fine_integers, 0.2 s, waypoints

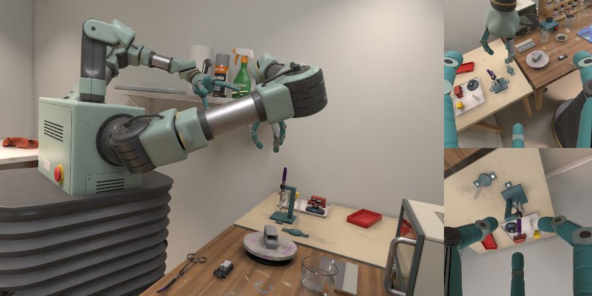R 497 -259 267, 31 -3 -95, 57 80 16, 59, tips 0 -37 147, 32 19 146, -33 19 146. L 451 -42 393, -5 -87 -49, -95 -11 29, 142, tips 0 82 147, 71 -41 147, -71 -41 147. Base. Camera -286 -778 370, 72 68 -14, 69 -71 9
49730,-25857,26695,8944,26917,1018,5891,0,-3742,14667,3231,1857,14626,-3279,1855,14641,45113,-4208,39316,17292,-13012,7052,14210,0,8201,14657,7111,-4103,14652,-7108,-4103,14654,0,0,0

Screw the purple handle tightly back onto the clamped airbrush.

46086,-25520,27713,7240,26176,1147,5915,0,-3752,14664,3268,1866,14633,-3264,1853,14648,45149,-4173,39297,17294,-12997,7051,14210,0,8201,14657,7110,-4103,14652,-7109,-4103,14653,4,-4,-2
